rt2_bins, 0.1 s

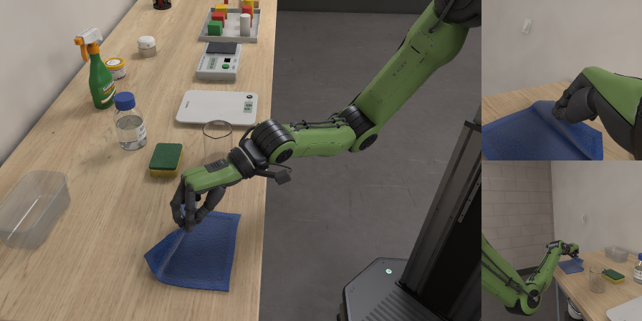R 674 -291 969, 54 3 -84, 78 -37 50, 0, tips 14 43 125, 23 44 123, 6 53 126, -10 43 55. Camera 928 170 1551, -49 -59 -64, -77 64 -1

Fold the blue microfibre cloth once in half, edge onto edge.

0 127 130 128 139 131 121 254 128 128 128 128 128 128 128 128 128 128 128 128
